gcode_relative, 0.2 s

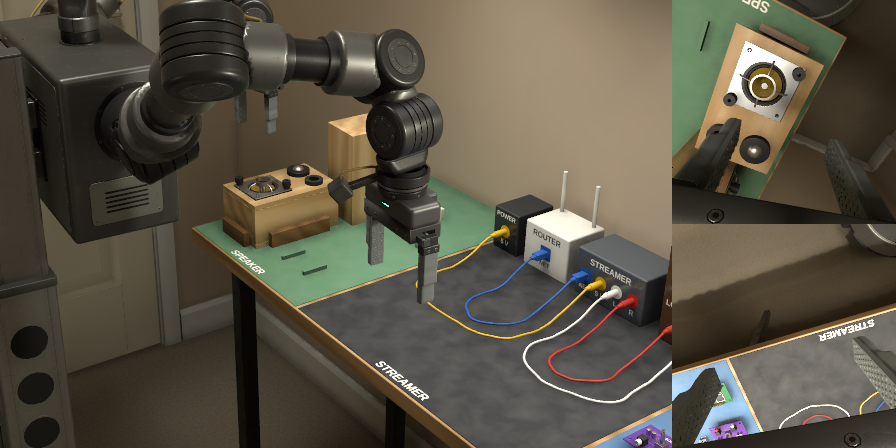R 260 -627 1072, 0 0 -100, 0 100 0, 110. L 402 97 1018, 0 0 -100, -28 96 0, 70. Camera -459 -1711 1782, 45 78 -44, 87 -50 0

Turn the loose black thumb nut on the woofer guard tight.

M2
